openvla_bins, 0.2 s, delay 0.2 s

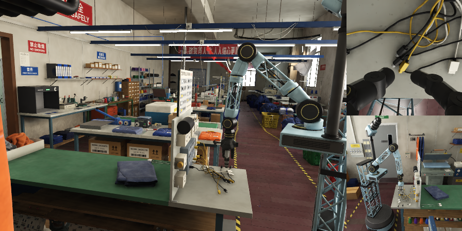R 365 324 1681, -4 99 13, 27 -11 96, 22, tips 0 -26 176, 30 124 158, 0 20 178, -30 124 158. Base. Camera 702, 3 -99 -15

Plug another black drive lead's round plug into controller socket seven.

124 144 131 123 173 132 37 128 129 128 128 128 129 128 128 128 128 128 128 128 128 128
